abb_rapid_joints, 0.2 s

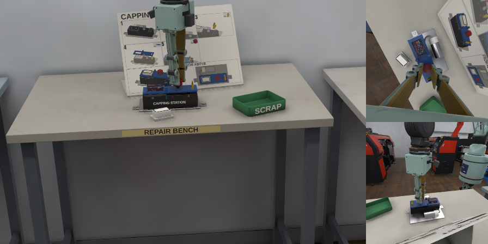R joints -34 55 84 0 41 -116, 778 503 105, 0 0 -100, 50 86 0, 27. Torso joints 258. Camera 725 -1383 702, 3 93 -37, 100 -5 -4
MoveAbsJ [-33.9,55.3,83.8,0.1,41.0,-116.0], vmax, fine, tool0;
g_MoveTo 26.5;
Set_torso [258.3];

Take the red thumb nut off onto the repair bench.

MoveAbsJ [-33.9,55.1,83.7,0.1,41.2,-136.2], vmax, fine, tool0;
g_MoveTo 0.0;
